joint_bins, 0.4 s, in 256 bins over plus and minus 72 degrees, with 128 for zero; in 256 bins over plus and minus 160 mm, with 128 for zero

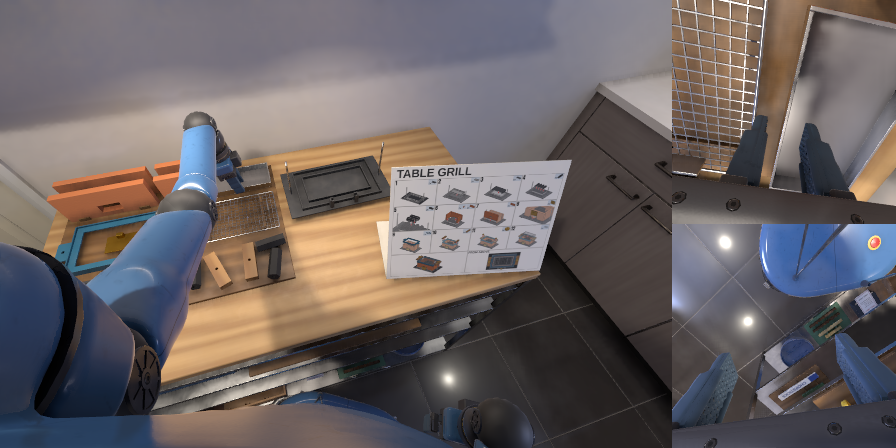R joints -1 -44 143 0 -99 1, 174 -213 846, 0 0 -100, 0 100 0, 94. L joints 27 55 36 10 -90 -88, 665 470 909, 8 -15 -98, 87 49 0, 33. Torso joints 679. Base. Camera 101 17 1595, 57 14 -81, 24 -97 0

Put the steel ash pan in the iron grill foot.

128 128 128 128 128 128 255 128 129 123 128 132 127 89 128 128 128 128
